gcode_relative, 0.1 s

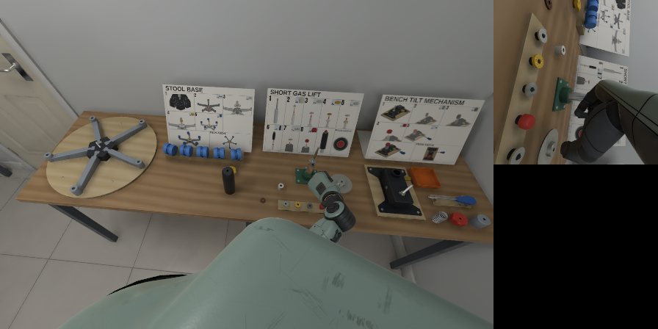R 1 -619 846, -30 -71 -64, 92 -39 1, 37, tips 19 17 149, 20 94 150, 8 52 90, -13 48 80. Base. Head -61 54. Camera 65 -64 1625, 29 -51 -81, -87 -49 0

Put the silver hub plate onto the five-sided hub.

G91 G1 X-9.5 Y-20.5 Z-4.6 A-0.2 B0.0 C-3.6 S36.8
